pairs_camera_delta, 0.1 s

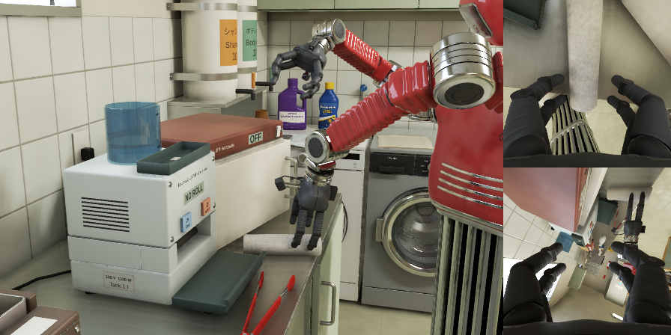R 98 -216 1436, -50 68 -54, 86 46 -21, 71, tips 18 -44 147, 18 44 147, -18 44 147, -18 -44 147. L 116 150 1296, -18 84 52, 1 -52 85, 70, tips 18 44 147, 18 -42 147, -18 -42 147, -18 42 147. Camera 527, 0 -97 -25

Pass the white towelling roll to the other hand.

R: position x=+0 y=+0 z=+0 grip=+1 thumb thumb_x=+0 thumb_y=+0 thumb_z=+0 index index_x=+0 index_y=+0 index_z=-1 middle middle_x=+0 middle_y=+0 middle_z=-1 ring ring_x=+0 ring_y=+0 ring_z=-1 | L: position x=-1 y=+18 z=+6 rotation rx=+0.0 ry=-0.1 rz=+0.0 grip=-1 thumb thumb_x=+0 thumb_y=-1 thumb_z=-1 index index_x=+0 index_y=+0 index_z=+0 middle middle_x=+0 middle_y=+0 middle_z=+0 ring ring_x=+0 ring_y=+1 ring_z=+0
